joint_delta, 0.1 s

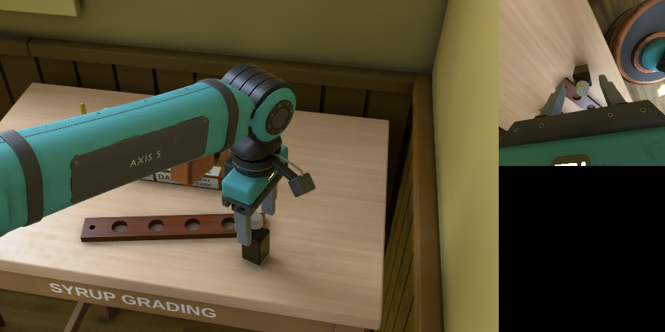R joints 35 -11 115 0 77 -106, 447 -271 86, 0 0 -100, -94 33 0, 62. Camera -159 -390 761, 72 15 -67, 19 -98 -1

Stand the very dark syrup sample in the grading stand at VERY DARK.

R500504527500468500500
